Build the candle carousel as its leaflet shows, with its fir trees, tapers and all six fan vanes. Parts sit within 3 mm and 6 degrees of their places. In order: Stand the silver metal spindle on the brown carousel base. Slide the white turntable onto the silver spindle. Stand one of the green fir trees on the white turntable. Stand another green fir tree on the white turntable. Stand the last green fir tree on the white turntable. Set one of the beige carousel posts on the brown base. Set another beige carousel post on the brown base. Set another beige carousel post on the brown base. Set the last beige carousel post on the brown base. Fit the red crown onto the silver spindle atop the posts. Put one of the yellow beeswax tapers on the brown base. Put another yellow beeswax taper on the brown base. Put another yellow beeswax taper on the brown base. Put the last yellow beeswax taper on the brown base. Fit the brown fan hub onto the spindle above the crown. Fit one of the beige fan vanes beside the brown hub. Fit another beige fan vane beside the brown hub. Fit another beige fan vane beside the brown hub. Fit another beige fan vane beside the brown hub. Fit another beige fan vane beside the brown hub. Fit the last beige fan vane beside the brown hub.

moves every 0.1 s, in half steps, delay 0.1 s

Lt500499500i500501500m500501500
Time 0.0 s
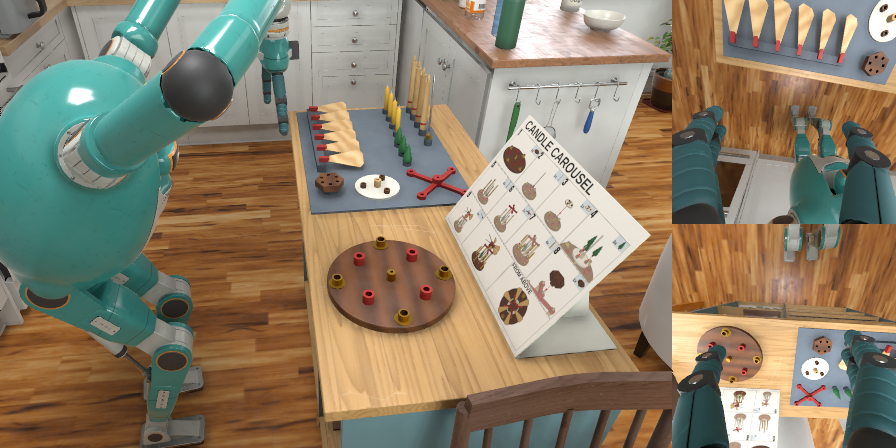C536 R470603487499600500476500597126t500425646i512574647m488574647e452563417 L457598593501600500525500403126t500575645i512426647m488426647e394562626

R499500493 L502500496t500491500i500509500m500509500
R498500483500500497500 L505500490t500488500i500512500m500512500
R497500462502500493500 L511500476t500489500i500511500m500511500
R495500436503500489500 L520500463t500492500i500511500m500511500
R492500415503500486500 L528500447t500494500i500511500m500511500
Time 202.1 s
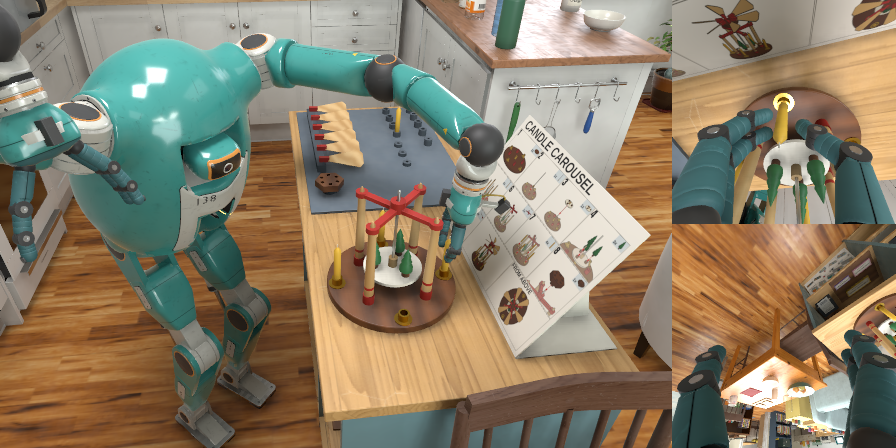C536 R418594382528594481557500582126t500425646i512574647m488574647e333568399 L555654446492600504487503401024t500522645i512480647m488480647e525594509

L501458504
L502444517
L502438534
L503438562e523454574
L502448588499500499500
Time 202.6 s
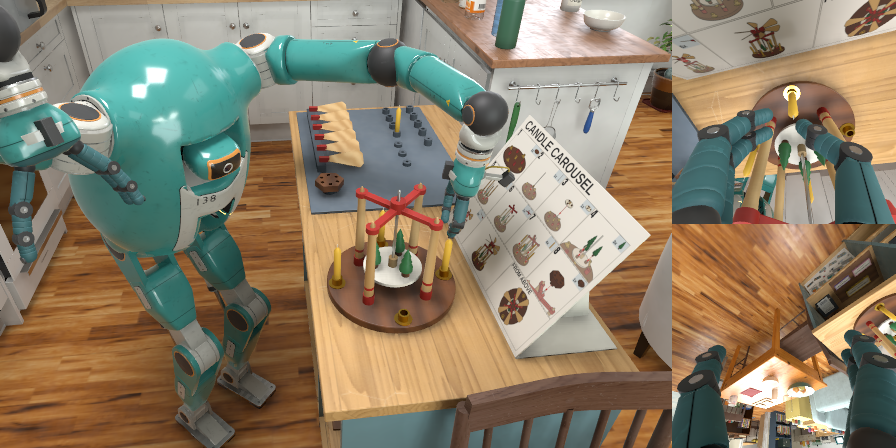C536 R418594382528594481557500582126t500425646i512574647m488574647e333568399 L556640454492600504487503401024t500522645i512480647m488480647e528585518

L501462610
L498474622
L495484627
L494490629500500500500
L494494629
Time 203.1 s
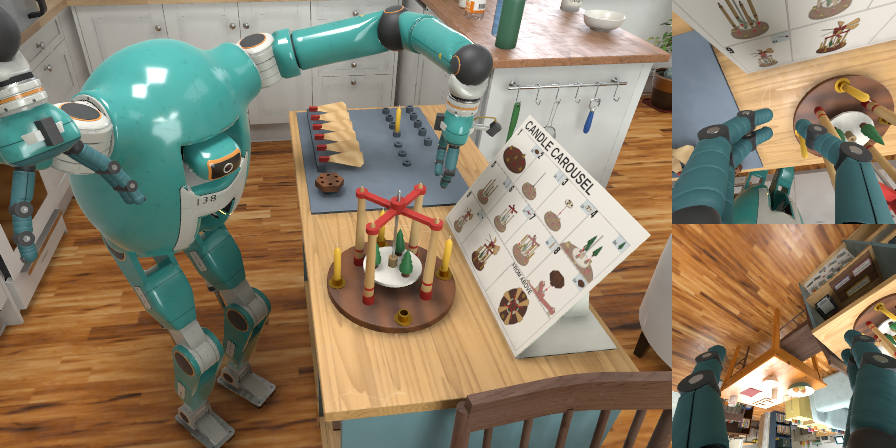C536 R418594382528594481557500582126t500425646i512574647m488574647e333568399 L555633489494600503487502401024t500522645i512480647m488480647e532579554

L492496627500500500500
L491500628500500500500
L489500627
L489500627500500500500
L489502627
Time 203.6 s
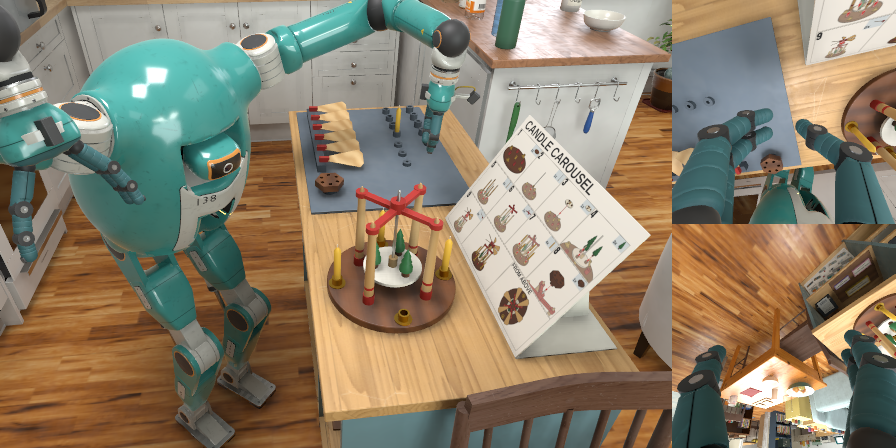C536 R418594382528594481557500582126t500425646i512574647m488574647e333568399 L552632521495600502487501401024t500522645i512480647m488480647e521578586

L489504627500500500500
L489504627499500499500
L488504625
L488506625
L489508627500500497500e417498560
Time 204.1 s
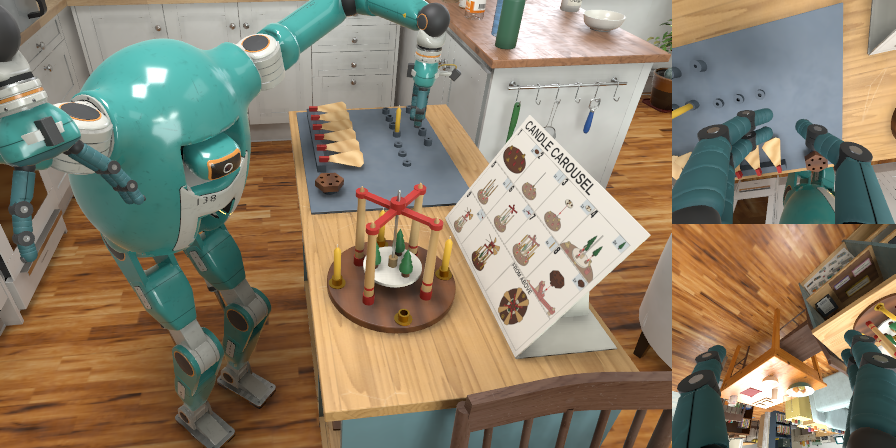C536 R418594382528594481557500582126t500425646i512574647m488574647e333568399 L549634559496600501487500401024t500522645i512480647m488480647e500576609

L489508627e417502555
L489510627499500499500e422502545
L491514626499500499500e426500535
L490522621500500497500e434502526
L490528613500500497500e443504520
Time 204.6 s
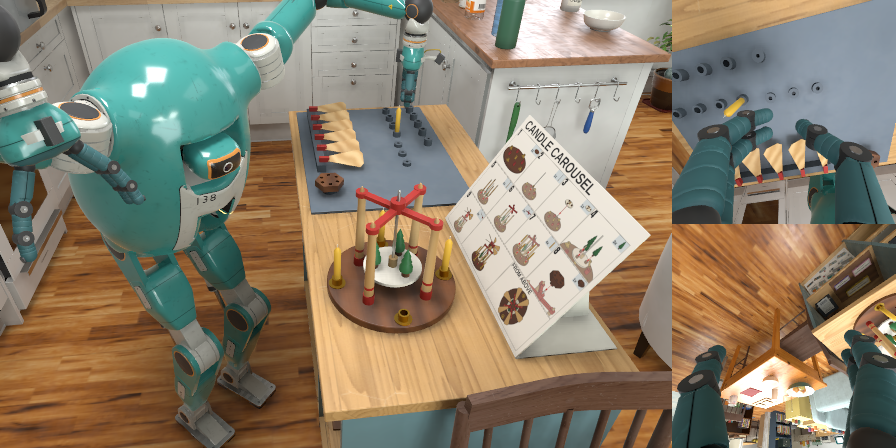C536 R418594382528594481557500582126t500425646i512574647m488574647e333568399 L546638589498600500487499401024t500522645i512480647m488480647e479576620

L492532595
L494534573500500497500
L497528544
L498518518
L500508506
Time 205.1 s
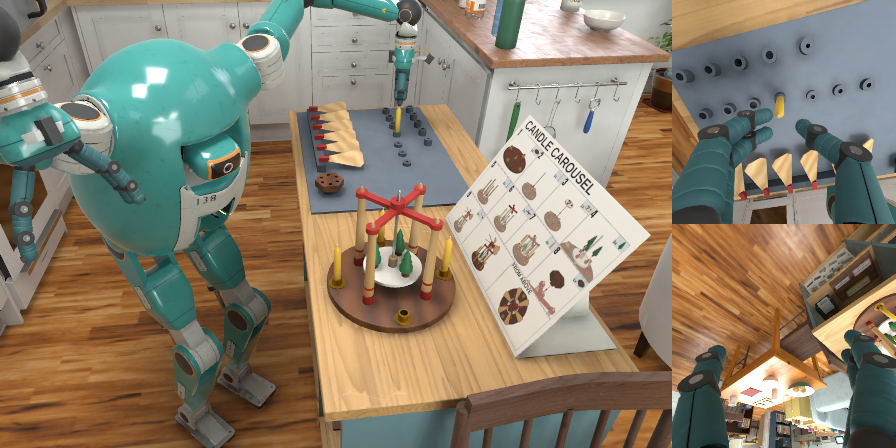C536 R418594382528594481557500582126t500425646i512574647m488574647e333568399 L545646606500600499487499401024t500522645i512480647m488480647e473577623

hold
hold
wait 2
L500508500
L500516500
L500528500
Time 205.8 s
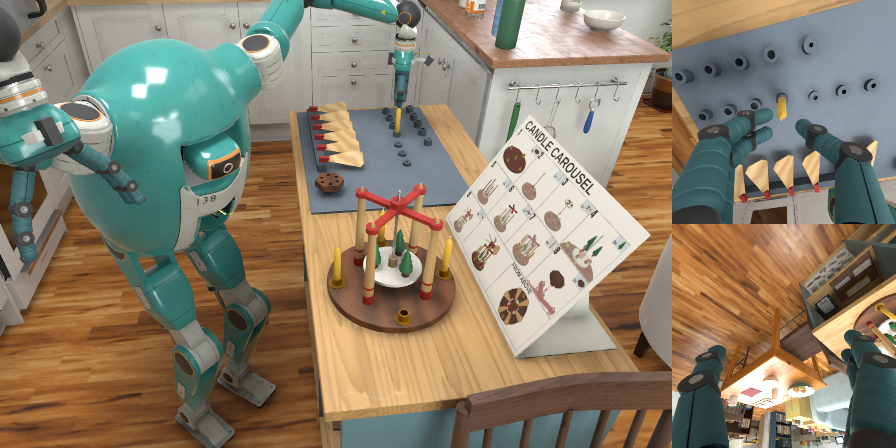C536 R418594382528594481557500582126t500425646i512574647m488574647e333568399 L545648606500600499487499401024t500522645i512480647m488480647e473577623

L500538500
L500542500e507508502
L500540500
L500530500
L497520500
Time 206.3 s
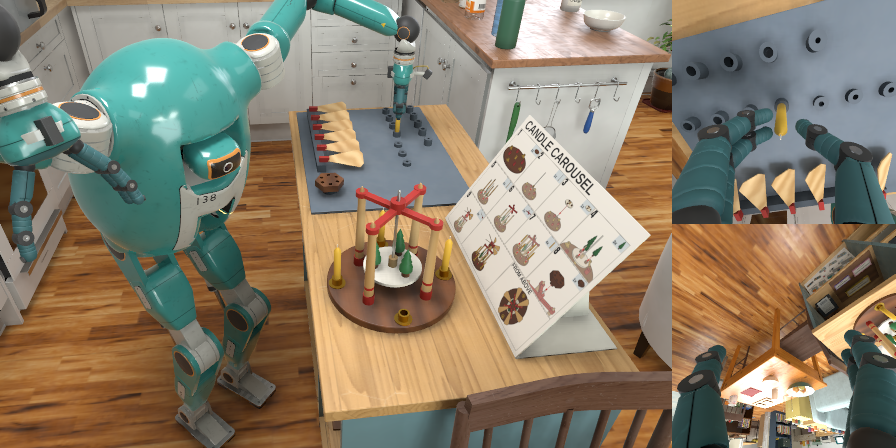C536 R418594382528594481557500582126t500425646i512574647m488574647e333568399 L545657606500600499487499401024t500522645i512480647m488480647e475578622

L500508500
hold
hold
Lt500496500i500504500m500504500
Lt500495500i500505500m500505500
Lt500495500i500505500m500505500
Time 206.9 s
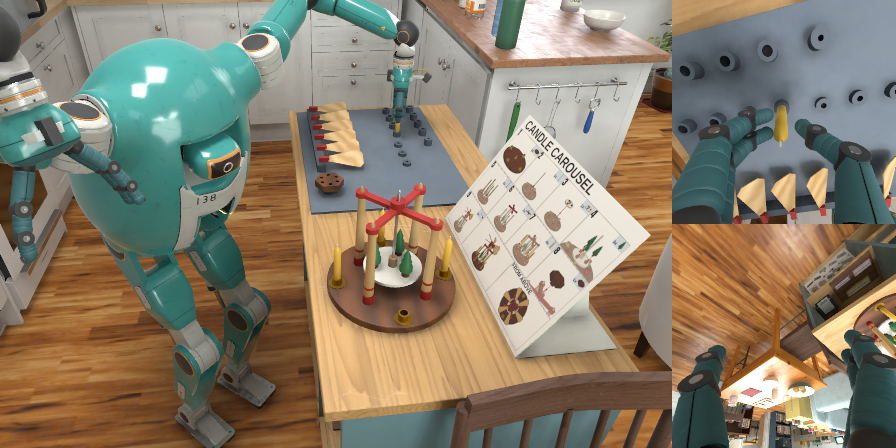C536 R418594382528594481557500582126t500425646i512574647m488574647e333568399 L545658606500600499487499401017t500518645i512483647m488483647e475578622

Lt500495500i500505500m500505500
Lt500495500i500505500m500505500
Lt500495500i500505500m500505500
Lt500495500i500505500m500505500
Lt500498500i500505500m500505500
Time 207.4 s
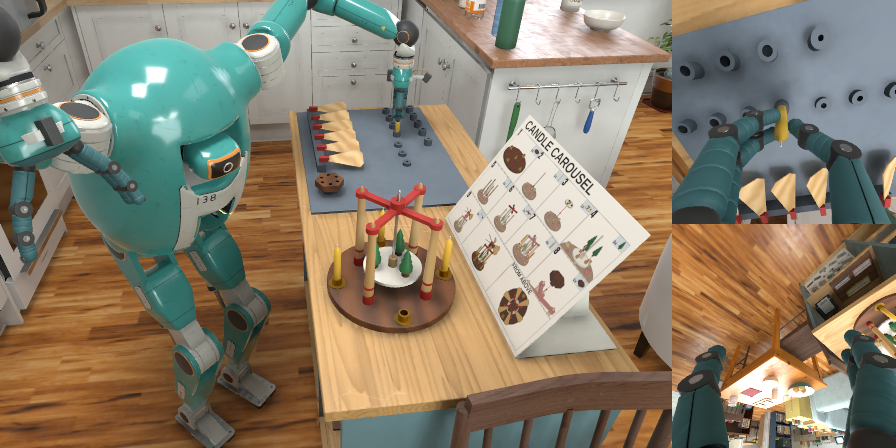C536 R418594382528594481557500582126t500425646i512574647m488574647e333568399 L545658606500600499487499401005t500512646i512489647m488489647e475578622

Lt500498499i500502499m500502499
Lt500494497i500504498m500503498
Lt500490496i500506497m500505497
Lt500490496i500507497m500507497
hold
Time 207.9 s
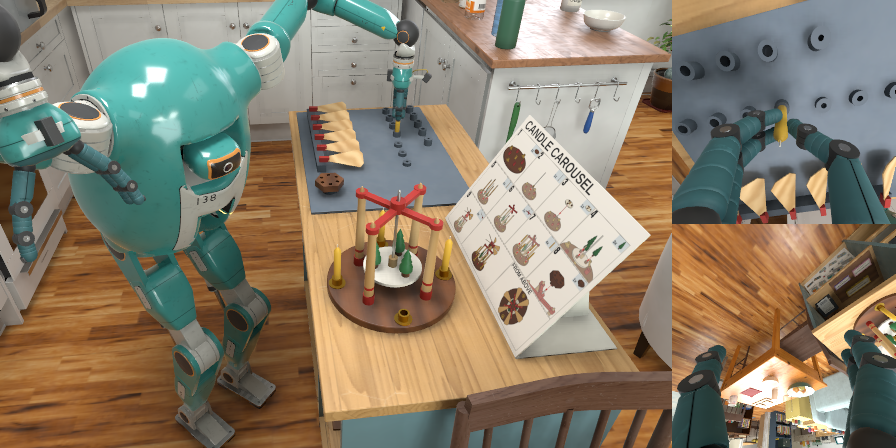C536 R418594382528594481557500582126t500425646i512574647m488574647e333568399 L545658606500600499487499401003t500510645i512490647m488490646e475578622

Li500508497m500507497
hold
Li500507497
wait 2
L500494500
L500488500
L500476500
L500464497
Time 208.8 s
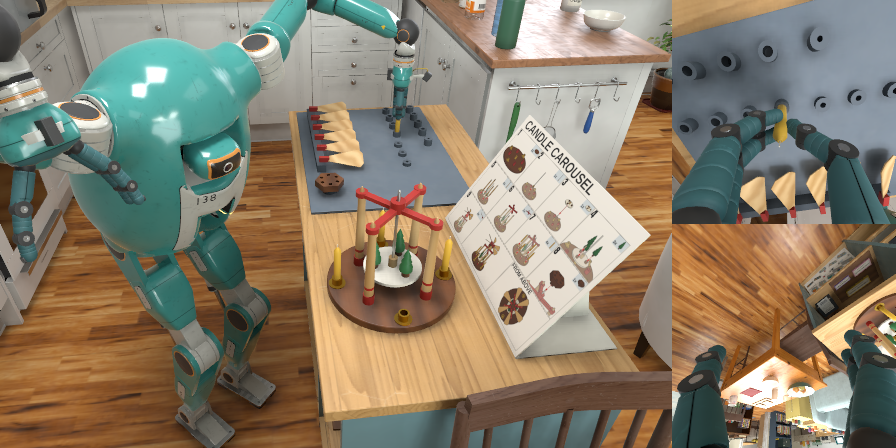C536 R418594382528594481557500582126t500425646i512574647m488574647e333568399 L545657606500600499487499401002t500510645i512491646m488490646e475578622

L499452487
L498442472e494500500
L496438446e504500499
L497438421e514498495
L495444401e529494490
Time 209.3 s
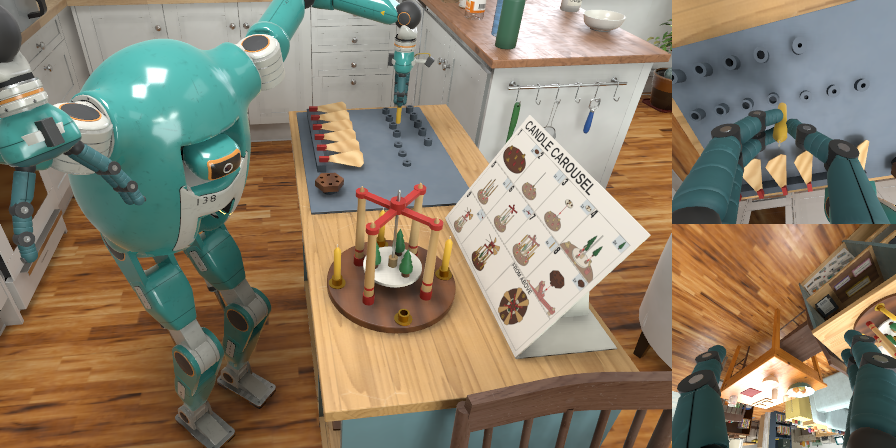C536 R418594382528594481557500582126t500425646i512574647m488574647e333568399 L544640595501600499487500401002t500510645i512491646m488490646e474577622

L494450388e543496485
L495452382500500500500e553496481
L495458379e565498473
L495460379e572498466
L495462379e578496455
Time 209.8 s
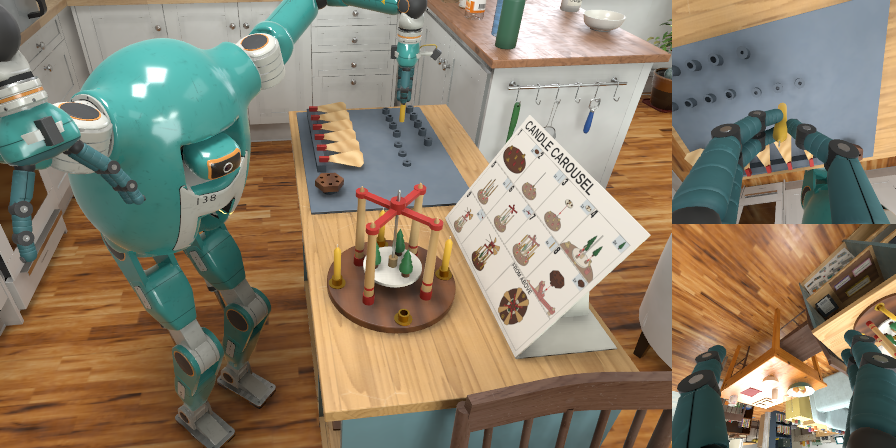C536 R418594382527594481557500582126t500425646i512574647m488574647e333568399 L543629567501600500487500401002t500510645i512491646m488490646e490576616

L495462379500500500500e581496447
L493466378
L495464377
L495466377
L495466377e573488405
